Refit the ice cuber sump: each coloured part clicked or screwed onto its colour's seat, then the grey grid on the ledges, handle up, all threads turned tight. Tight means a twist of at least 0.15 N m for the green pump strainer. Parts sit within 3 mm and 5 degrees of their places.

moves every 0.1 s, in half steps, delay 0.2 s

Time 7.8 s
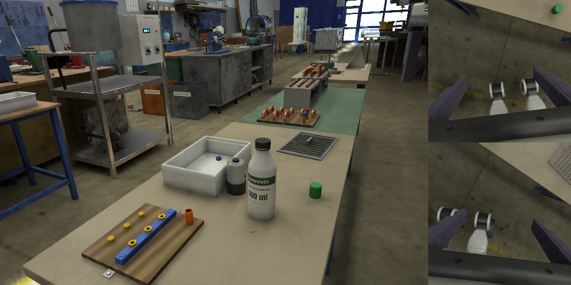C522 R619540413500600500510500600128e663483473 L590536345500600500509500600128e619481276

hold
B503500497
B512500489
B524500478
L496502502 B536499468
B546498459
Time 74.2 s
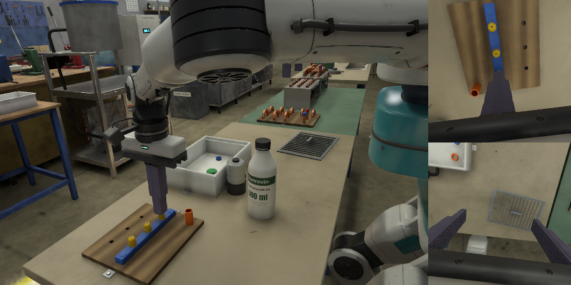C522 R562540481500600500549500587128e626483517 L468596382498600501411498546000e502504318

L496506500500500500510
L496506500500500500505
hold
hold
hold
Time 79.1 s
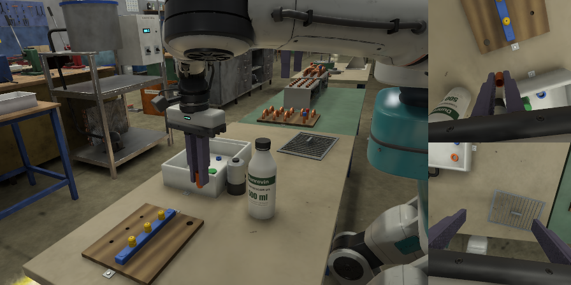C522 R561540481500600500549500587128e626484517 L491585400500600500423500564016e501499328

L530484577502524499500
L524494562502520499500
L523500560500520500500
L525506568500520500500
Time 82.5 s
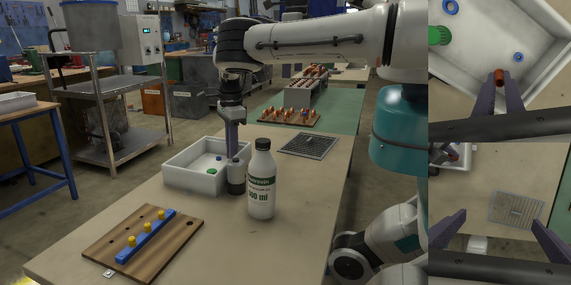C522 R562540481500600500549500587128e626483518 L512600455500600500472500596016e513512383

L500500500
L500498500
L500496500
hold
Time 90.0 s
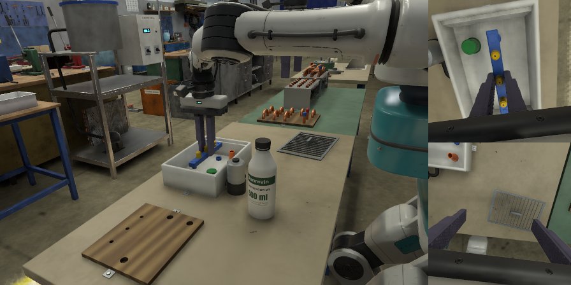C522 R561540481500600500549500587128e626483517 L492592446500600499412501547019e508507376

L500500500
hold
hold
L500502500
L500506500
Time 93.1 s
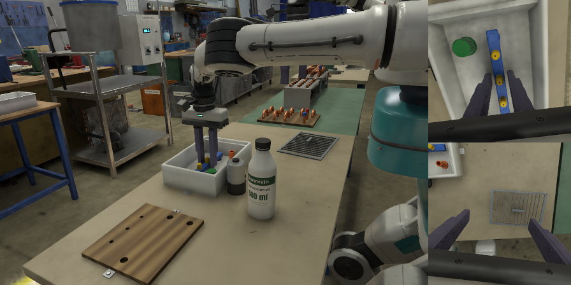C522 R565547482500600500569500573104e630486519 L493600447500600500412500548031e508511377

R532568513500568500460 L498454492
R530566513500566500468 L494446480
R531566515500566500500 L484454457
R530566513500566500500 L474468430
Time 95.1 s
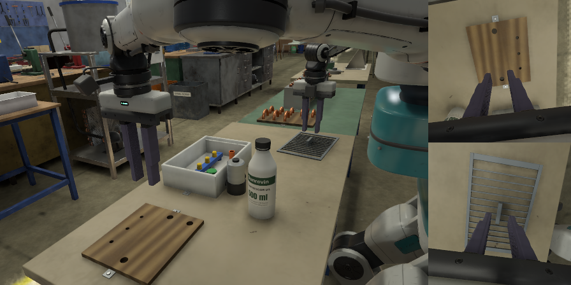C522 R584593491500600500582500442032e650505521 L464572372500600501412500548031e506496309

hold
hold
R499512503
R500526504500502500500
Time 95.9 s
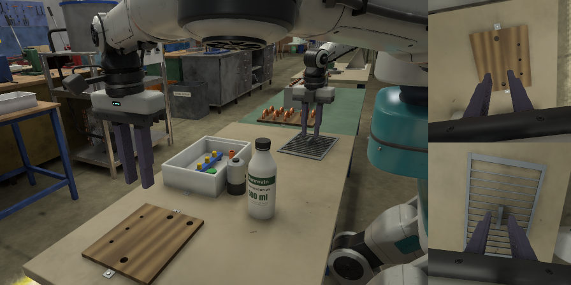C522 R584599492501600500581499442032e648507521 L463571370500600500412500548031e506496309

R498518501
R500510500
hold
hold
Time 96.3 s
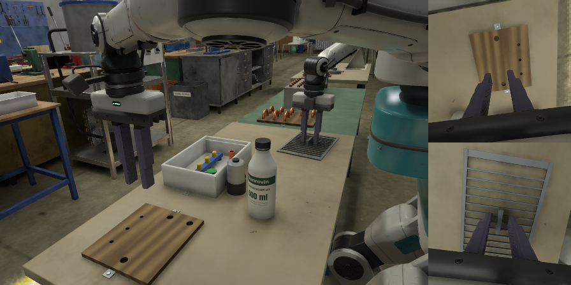C522 R584604492500600500581500442030e646507521 L463571370500600500412500548031e506496309

hold
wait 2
R500492500
R496482497
R476466488
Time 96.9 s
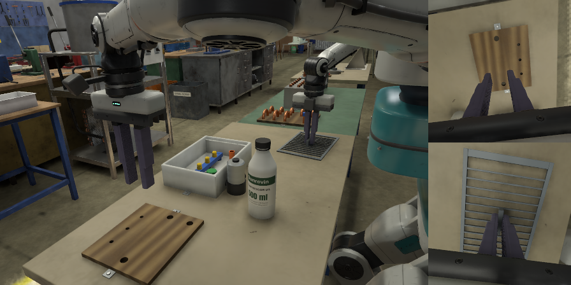C522 R584603492500600500581500442008e647507521 L463571370500600500412500548031e506496309

R453454475499498498500
R437442468499496498500
R427436462500496500500
R424438459e414464492
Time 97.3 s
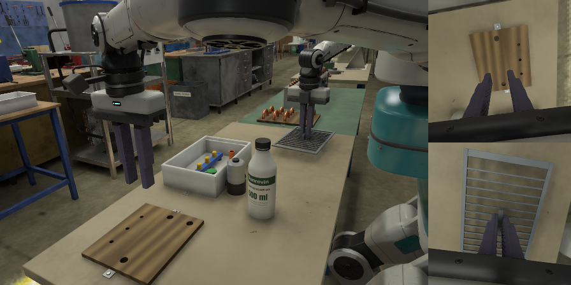C522 R577596488501600500582499442008e641505522 L463571370500600500412500548031e506496309

R421444458500496500500e410464485
R416456457e410474480
R409468453499496503500e405480471
R406478453499496503500e406484464
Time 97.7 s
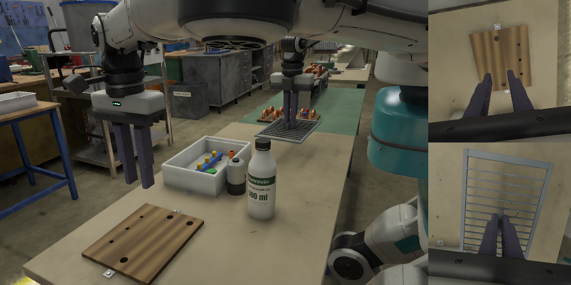C522 R557582478501600500583499445008e617496519 L463571370500600500412500548031e506496309

R406484451501496502500
R406486451500496500500
R406484453499496503500
R406486453499496503500
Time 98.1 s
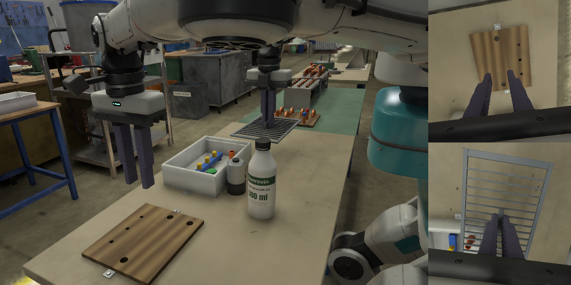C522 R539578469501600500585499447008e601494512 L463571370500600500412500548031e506496309

R406488453499496503500
R406490451501496502500
R405492454501496502500
R407498454501496502500
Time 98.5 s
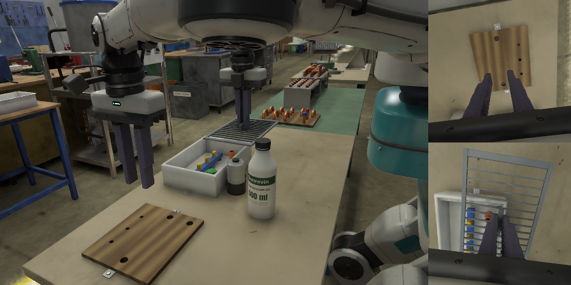C522 R519575458501600500586499449008e583495500 L463571370500600500412500548031e506496309

R413502456499496503500
R433518468
R454534482502498504500
R476546493
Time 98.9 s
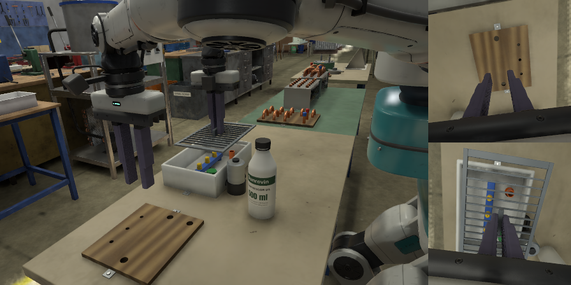C522 R498576447501600499588498452008e566501477 L463571370500600500412500548031e506496309

R489546497
R496530500
hold
hold
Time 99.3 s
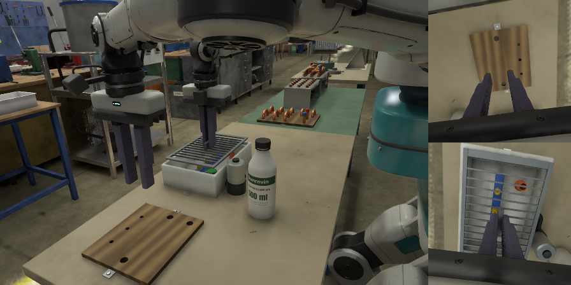C522 R495585445500600500588500453008e564506473 L463571371500600500412500548031e506496309

hold
R502500504501500493500
R505502504501500488500
R503504501
R500508500
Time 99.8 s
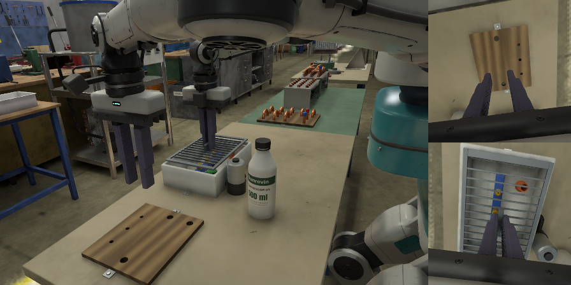C522 R495585446502600500588498452008e563506471 L463571370500600500412500548031e506496309

R497508499
R492506498
R495506498501500502500
R499510498500500504500
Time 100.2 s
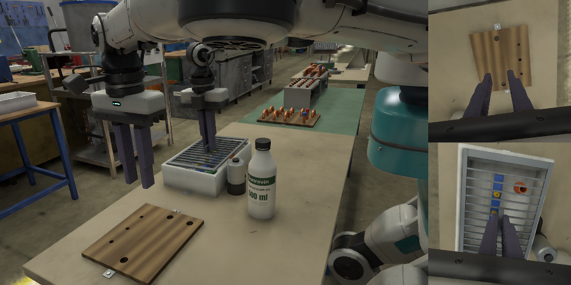C522 R495587446505600500588496453008e562508469 L463571370500600500412500548031e506496309

R500514500499500507500
R503516501499500507500
R503510501
R503504501500500500500
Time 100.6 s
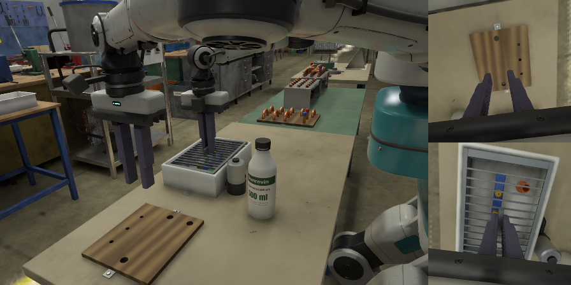C522 R494589446501600500588499453008e563509472 L463571371500600500412500548031e506496309

hold
hold
R500502500500500500530
R500500500
hold
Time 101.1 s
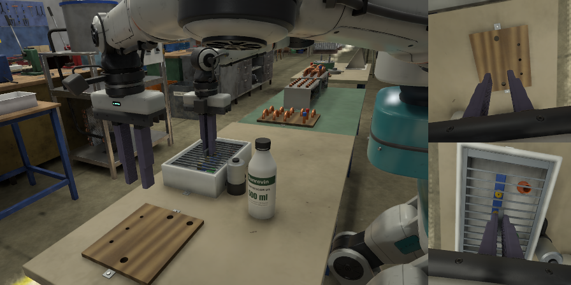C522 R494590446500600500588500453008e564509473 L463571370500600500412500548031e506496309

R500498500
R500484500
R500468500
R500450500
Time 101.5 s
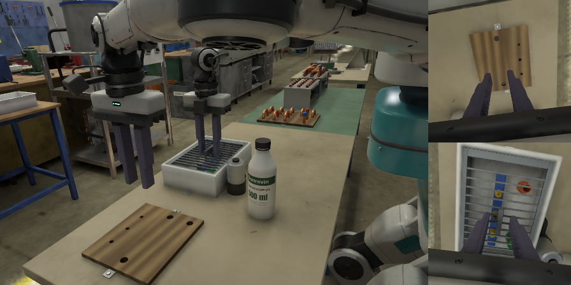C522 R494588446500600500588500453038e564508473 L463571370500600500412500548031e506496309

R500438500
R501424502
R500420500
R500434500e501462493
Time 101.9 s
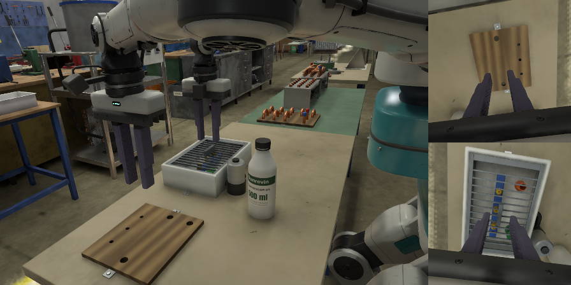C522 R494577446500600500588501453038e564503473 L463571370500600500412500548031e506496309

R502456499e498472492
R502478499
hold
hold
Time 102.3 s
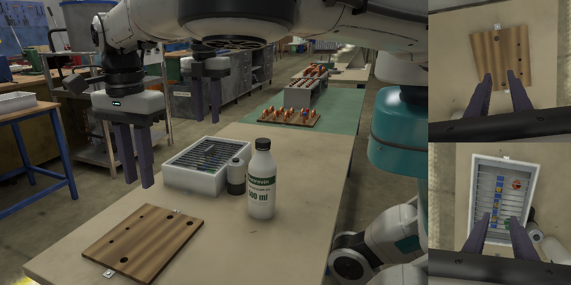C522 R495564446500600500588500453038e565495473 L463571370500600500412500548031e506496309

hold
hold
hold
hold
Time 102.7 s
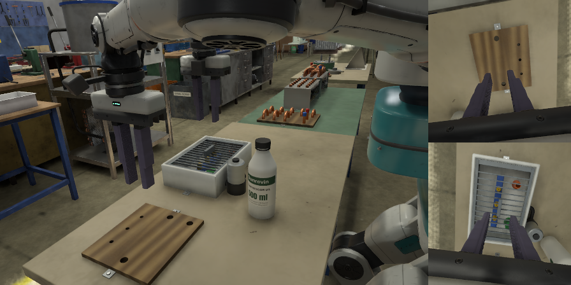C522 R495564446500600500588500453038e565495473 L463571370500600500412500548031e506496309

hold
hold
hold
hold
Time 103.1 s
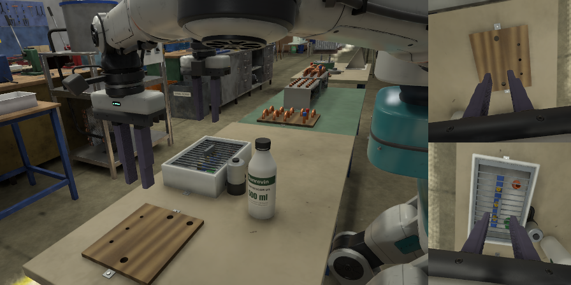C522 R495564446500600500588500453038e565495473 L463571370500600500412500548031e506496309

done
